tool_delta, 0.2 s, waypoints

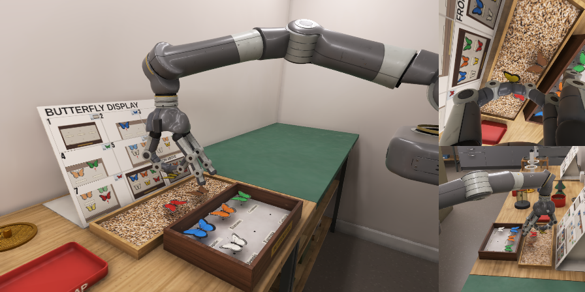R -119 259 664, 6 100 -2, 97 -7 -22, 0, tips 0 -10 158, 30 108 170, 0 7 159, -30 95 176. Base. Camera 1156, 1 26 97, 100 -5 0

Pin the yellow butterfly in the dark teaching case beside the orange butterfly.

R494517487516497503500t500507496i500500500m500491494r500500500 B500500500
